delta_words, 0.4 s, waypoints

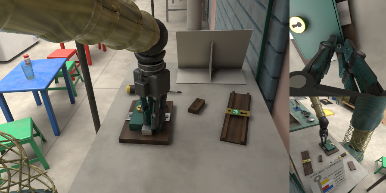R -5 414 567, 0 100 -1, 76 0 -65, 16. Camera 1276, -4 52 85, 100 8 0

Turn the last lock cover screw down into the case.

R right 0 tipaway 0 close 16
